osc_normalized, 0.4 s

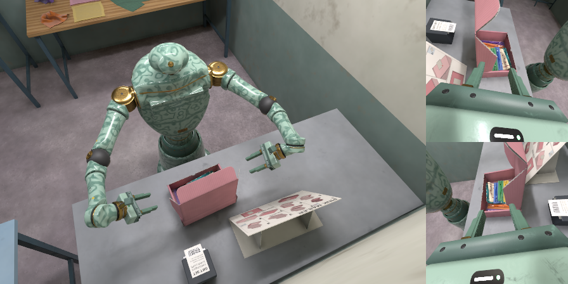R 589 -264 1055, -16 80 -57, 98 19 0, 53. L 594 187 1062, -17 -81 -57, -98 20 0, 53. Base. Camera 1009 -174 2039, -50 22 -84, 38 92 1

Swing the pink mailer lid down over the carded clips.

[0.000, 0.000, 0.000, 0.000, 0.000, 0.000, 0.04, -0.001, -0.003, 0.002, 0.000, 0.000, 0.000, 0.04, 0.170, -0.051, 0.045]
